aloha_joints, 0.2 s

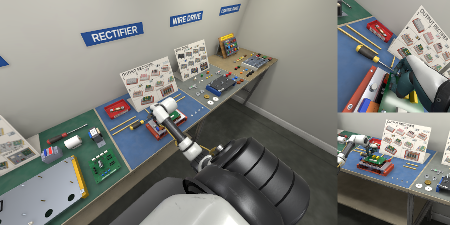R joints 9 17 103 14 -70 6, 504 -317 83, 8 1 -100, 100 -3 8, 1, tips 17 35 106, 18 57 108, 7 43 69, -10 41 62, -22 40 56. Torso joints 447. Base. Head -40 48. Camera 52 -55 699, 51 -43 -74, -64 -77 0
[0.153, 0.296, 1.804, 0.248, -1.218, 0.103, 0.01, 0.017, 0.035, 0.106, 0.018, 0.057, 0.108, 0.007, 0.043, 0.069, -0.010, 0.041, 0.062, -0.022, 0.040, 0.056, 0.447, 0.000, 0.000, 0.000, -0.696, 0.835]

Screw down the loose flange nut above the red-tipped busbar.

[0.185, 0.115, 1.745, -0.214, -1.275, 0.475, 0.00, 0.018, 0.040, 0.104, 0.020, 0.050, 0.104, 0.007, 0.043, 0.068, -0.011, 0.041, 0.060, -0.022, 0.040, 0.054, 0.447, 0.000, 0.000, -0.001, -0.697, 0.835]
